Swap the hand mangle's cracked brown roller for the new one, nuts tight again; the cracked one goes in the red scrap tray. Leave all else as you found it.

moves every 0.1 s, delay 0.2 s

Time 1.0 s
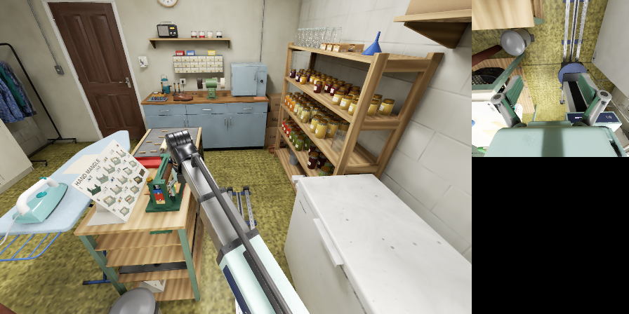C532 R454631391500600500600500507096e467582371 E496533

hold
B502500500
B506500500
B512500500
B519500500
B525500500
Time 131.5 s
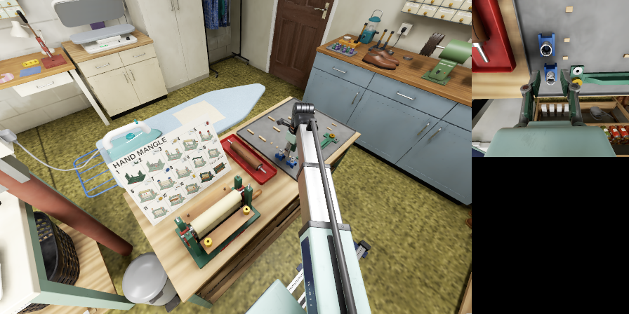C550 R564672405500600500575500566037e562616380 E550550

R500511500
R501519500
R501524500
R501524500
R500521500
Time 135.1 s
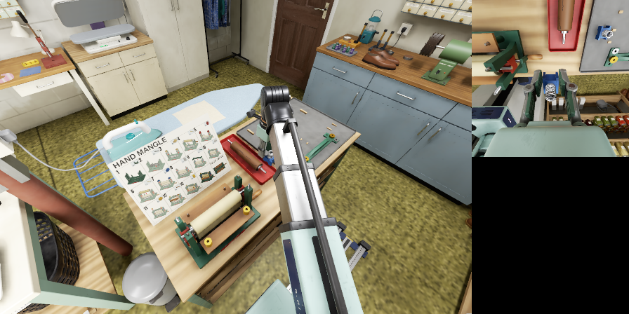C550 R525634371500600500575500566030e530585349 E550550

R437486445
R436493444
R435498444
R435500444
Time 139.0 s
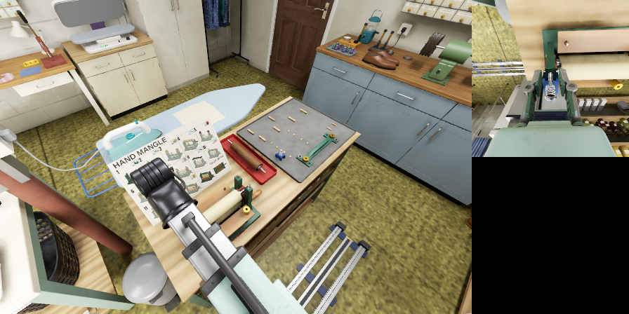C550 R454644309500600500575500566030e471594292 E550550

R500508500
R500508500
R500508500
R500507499
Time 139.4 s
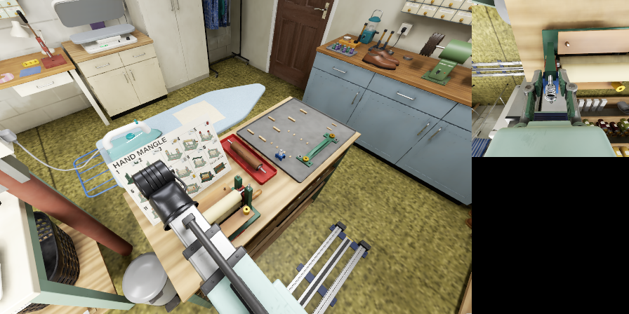C550 R454647309500600500575500566030e471596292 E550550

R500507499
R500507500
R500507500
R500508500
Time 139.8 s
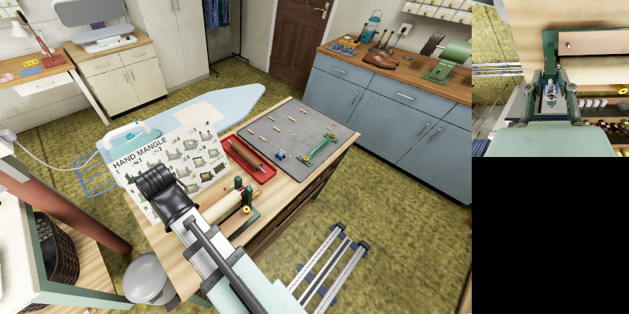C550 R454649309500600500575500566030e471598292 E550550

R500508500
R500507500
hold
hold
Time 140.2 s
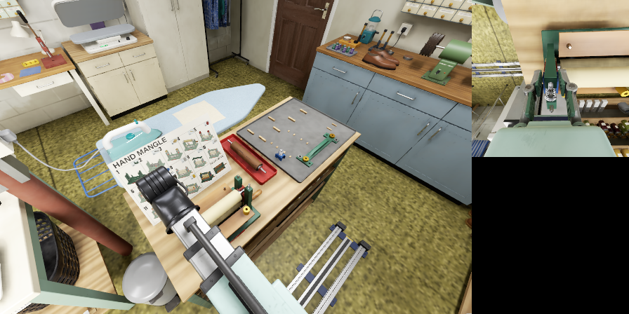C550 R454652309500600500575500566030e471600292 E550550

hold
R500501500501500500510
R500501500501500500505
hold
R500500500500500500500
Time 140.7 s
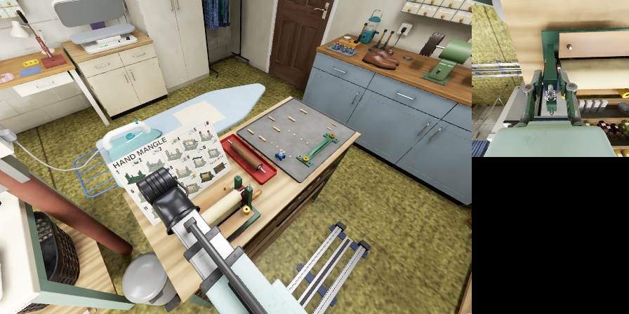C550 R454653309500600500575500566030e471601292 E550550

hold
hold
hold
hold
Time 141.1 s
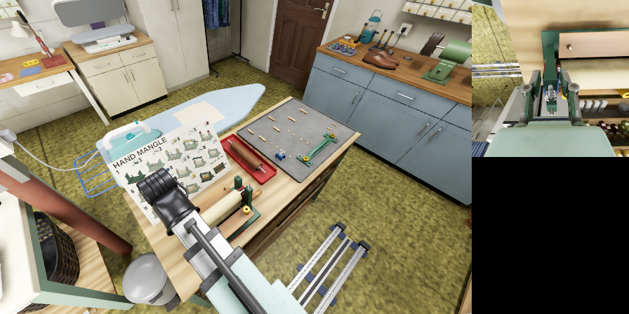C550 R454653309500600500575500566035e471601291 E550550

R500493500
R500484500
R500469500
R501458500500500500503
R503454503500500500503
R508457509500500500503
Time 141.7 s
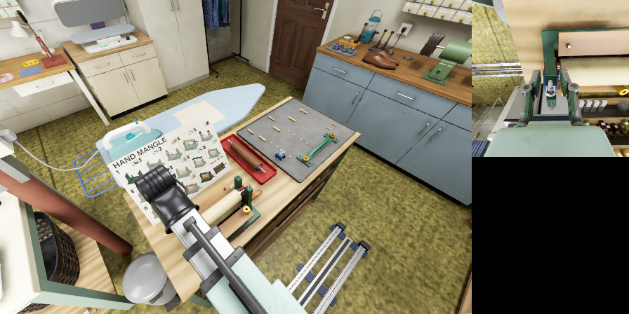C550 R454649309500600500575500566035e471597292 E550550

R520467523500500500503
R533478537
R546488550
R553495558
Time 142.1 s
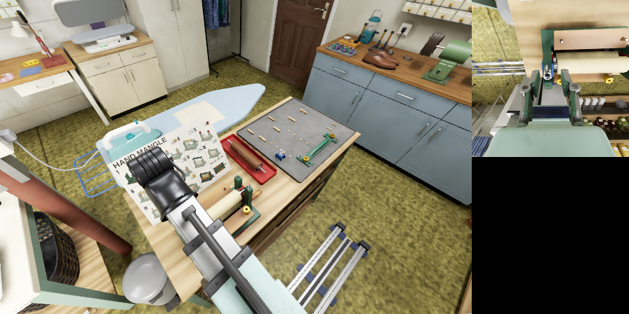C550 R457635312500600500575500566038e473586294 E550550

R556498561
R557500563500500499500
R558500563
R558500563
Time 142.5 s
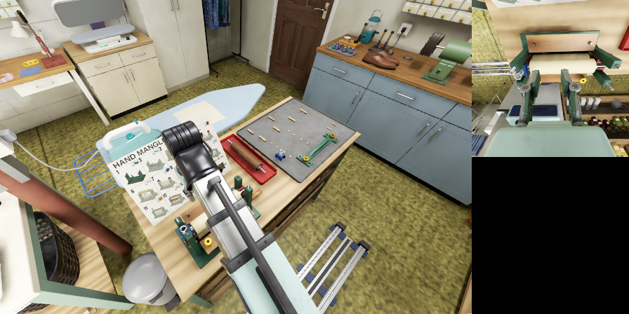C550 R472631329499600500575501566038e485583309 E550550

R558500564
R558501564
R558505564
R557510563
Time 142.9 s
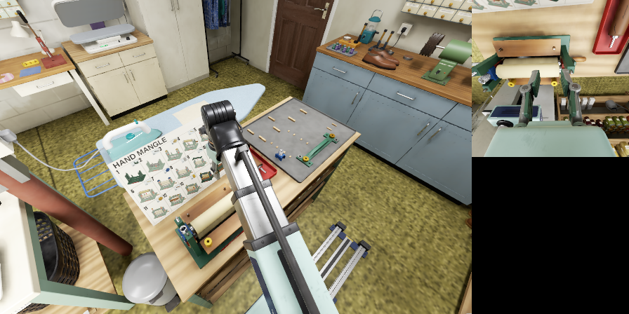C550 R491631349499600500575501566038e500582327 E550550

R556518561
R555524560
R553532558
R552536557
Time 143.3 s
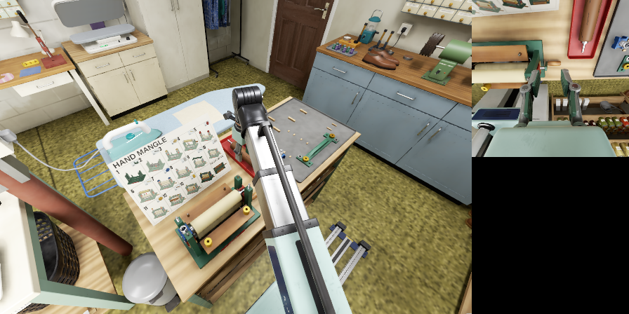C550 R507633367500600500575501566038e515584346 E550550

R551539556
R551539556
R549538554
R546537551
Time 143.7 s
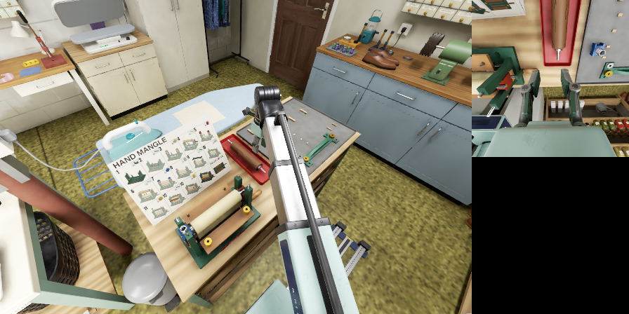C550 R526645388500600500575500566038e529593364 E550550

R542534546
R538532541
R532530534
R525528528
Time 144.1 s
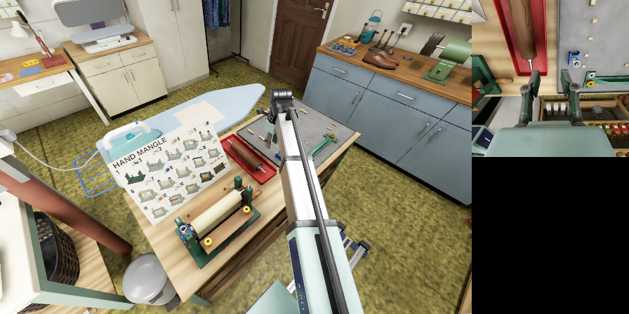C550 R541657405500600500575500566038e542603380 E550550

R518526520
R512524514
R507519507
R503514503
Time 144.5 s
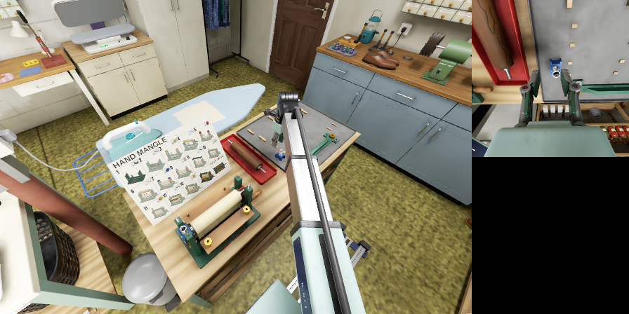C550 R550666415500600500575500566038e550611390 E550550

hold
hold
hold
hold
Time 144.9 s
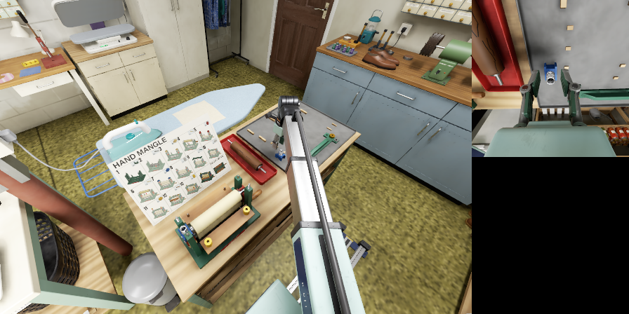C550 R552671417500600500575500566038e551616392 E550550

R500505500
R500511500
R500519500
R500524500
R500525499
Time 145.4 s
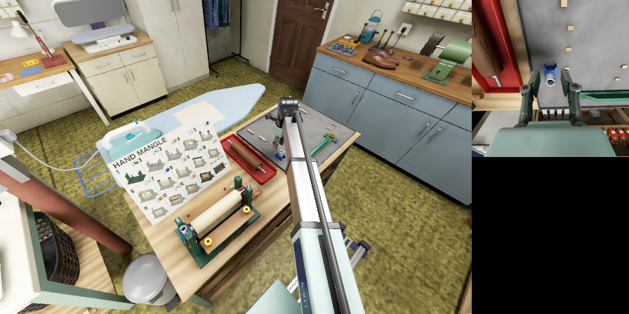C550 R552673417500600500575500566038e551617392 E550550

R500521500
R500516500
R500511500
hold
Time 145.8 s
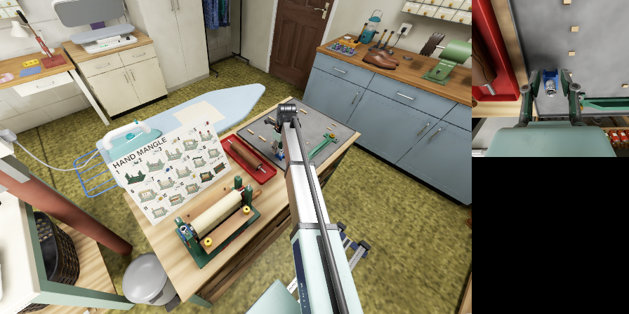C550 R552681417500600500575500566038e551623392 E550550

hold
hold
R500500500500500500471
hold
hold
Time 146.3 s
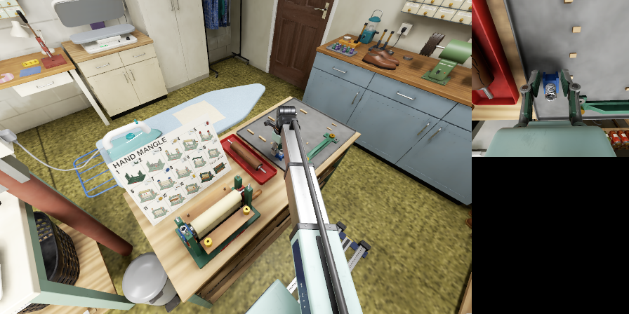C550 R552683417500600500575500566038e551626392 E550550

hold
hold
hold
R500493500
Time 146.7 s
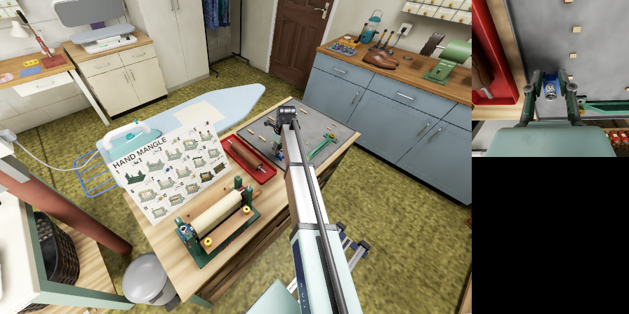C550 R552683417500600500575500566030e551626392 E550550

R500484500
R500472499
R497462496
R489455485
R478450472
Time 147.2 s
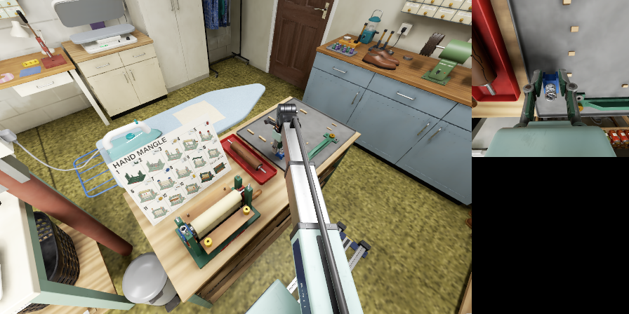C550 R552679417500600500575500566030e551622391 E550550

R468449458
R461450449
R459451444
R457453442
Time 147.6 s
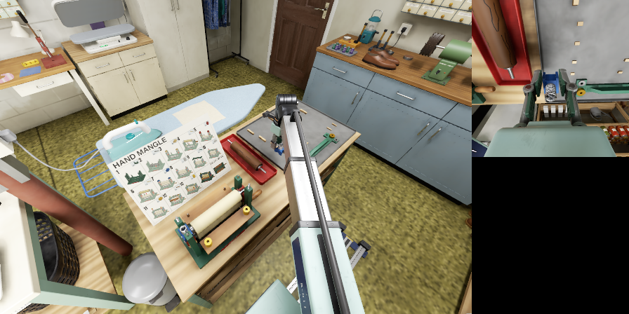C550 R547664410500600500575500566030e546609384 E550550

R457453442
R456453442
R456454443
R457456443
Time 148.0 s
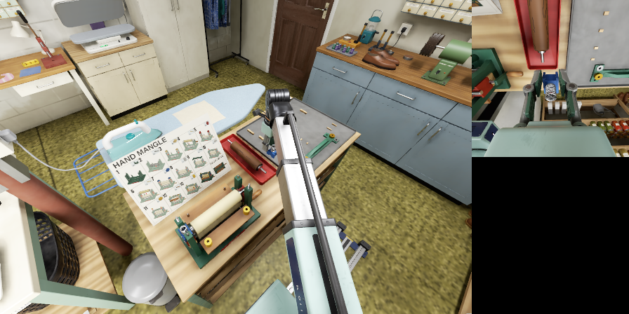C550 R535650394500600501575499566030e535596366 E550550

R459461445499501501500
R460466447
R463475451
R465484454
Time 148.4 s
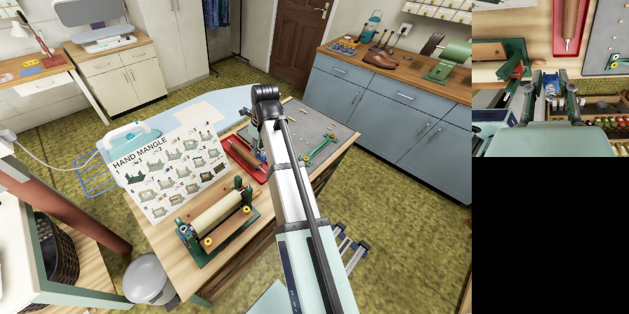C550 R521635375500600501575499566030e523583349 E550550

R468496458
R472505463
R480515473
R488522484500500500500
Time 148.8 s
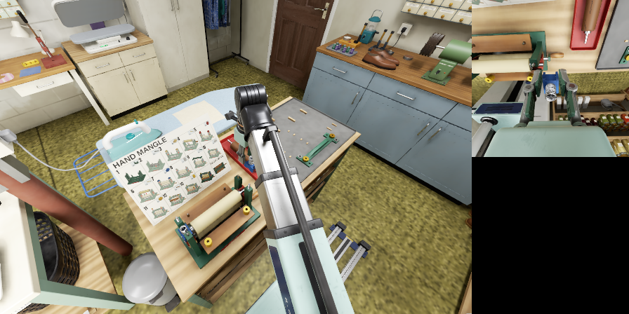C550 R507627358500600500576500565030e513578335 E550550

R494524492
R497522497
R499516499
R500511500
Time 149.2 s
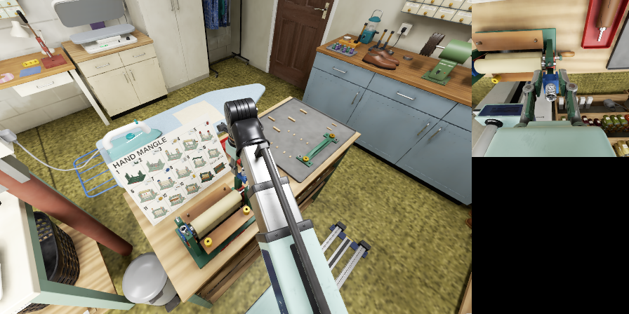C550 R502633350500600500576500565030e509584328 E550550

hold
hold
R500501500
hold
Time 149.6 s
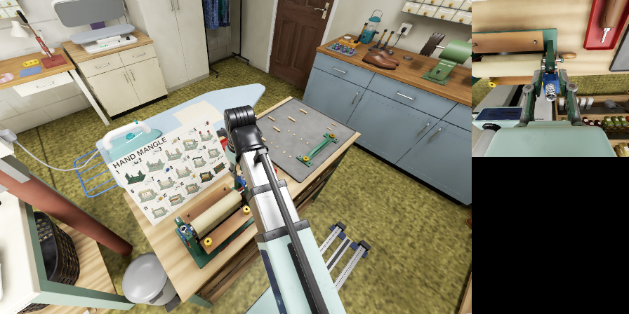C550 R502637350500600500576500565030e509587327 E550550

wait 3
R500501500500501500500
R500503500
R500505500
R500507500
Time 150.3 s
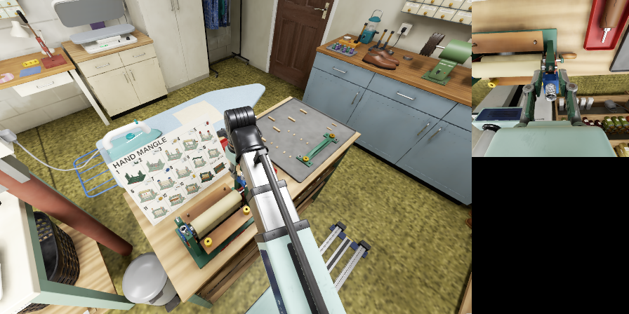C550 R502638350500600500576500565030e509588327 E550550

R500507500
R500507500
R500507500
R500507500
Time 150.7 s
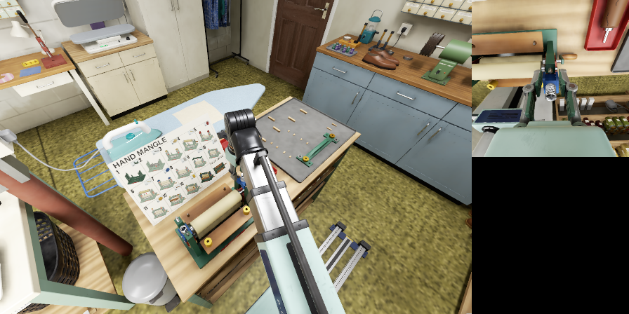C550 R502640350500600500577500564030e509589327 E550550

R500508500
R500508500
R500508500
R500507500
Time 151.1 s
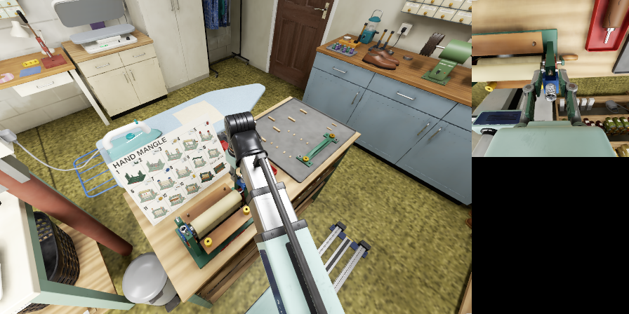C550 R502642350500600500577500564030e509591327 E550550

R500507500
R500507500
R500508500
R500508500
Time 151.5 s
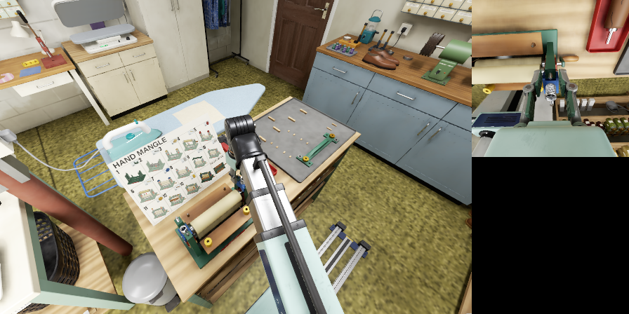C550 R502645350500600500577500564030e509594327 E550550

R500508500
R500507500
R500507500
R500507500
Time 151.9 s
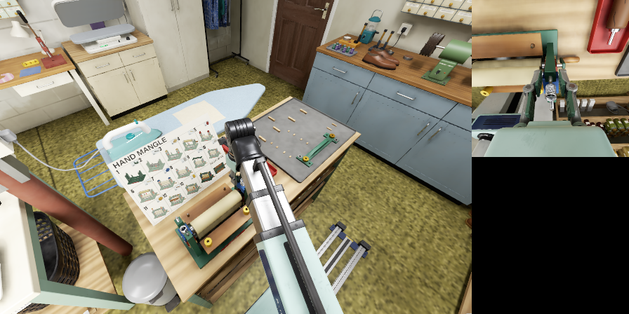C550 R502647350500600500577500564030e509596327 E550550

R500508500
R500508500
R500507500
R500507500
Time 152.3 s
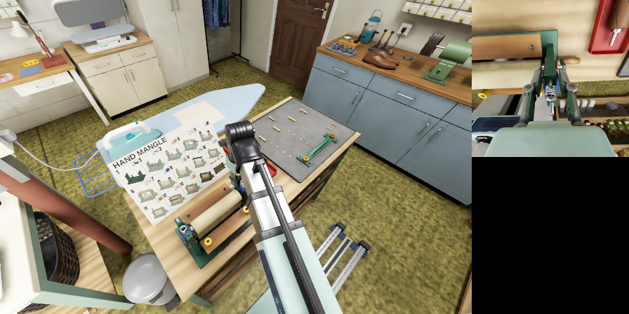C550 R502650350500600500577500564030e509598327 E550550

R500507500
hold
R500503500
hold
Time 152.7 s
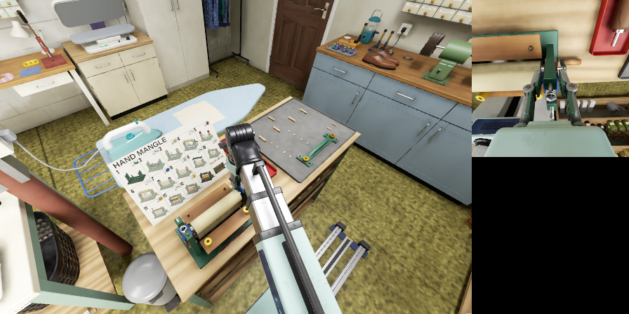C550 R502652350500600500577500564030e509600327 E550550

hold
R500501500500500500510
R500501500500500500504
hold
hold
